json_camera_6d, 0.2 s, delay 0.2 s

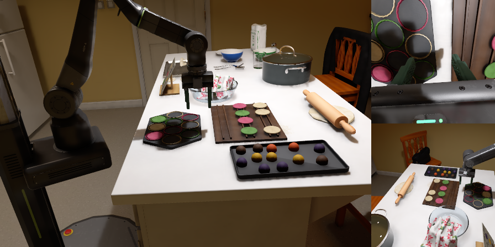R 49 -69 1102, 7 91 42, 100 -5 -5, 68. Base. Camera 503, -7 -90 -42
{"arm": {"position": [0.049, -0.069, 1.102], "rotation": [0.027, -0.421, 0.907, 0.997, -0.049, -0.053], "gripper": 0.068}, "base": [0.000, 0.000, 0.000]}

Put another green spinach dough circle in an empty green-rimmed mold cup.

{"arm": {"position": [0.143, -0.085, 1.136], "rotation": [0.027, -0.422, 0.906, 0.997, -0.055, -0.055], "gripper": 0.068}, "base": [0.000, 0.000, 0.000]}
